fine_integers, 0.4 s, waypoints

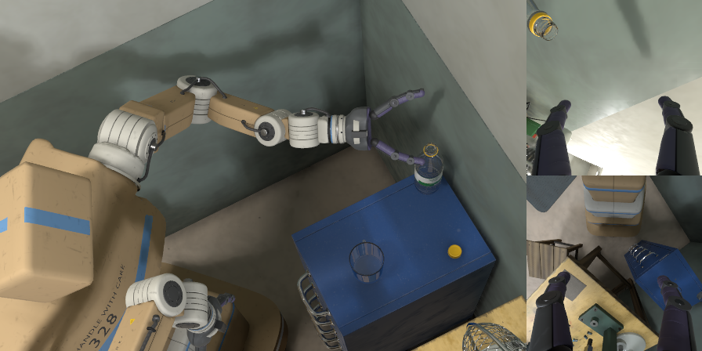R 284 12 338, 0 0 -100, 0 100 0, 126, tips 0 -74 146, 0 74 147. L 530 538 341, 96 28 3, -21 67 72, 126, tips 0 75 146, 0 -74 147. Camera 685 -157 1810, -27 31 -91, 93 34 -15
28364,1240,33777,10,-31391,37,12610,0,-7437,14613,0,7361,14675,52974,53789,34102,4099,15502,8486,12610,0,7453,14604,0,-7401,14657

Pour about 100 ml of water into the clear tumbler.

28359,1269,33767,9,-31400,19,12610,0,-7436,14613,0,7360,14675,50436,53621,27356,-2688,17023,6241,12610,0,7453,14603,0,-7405,14655
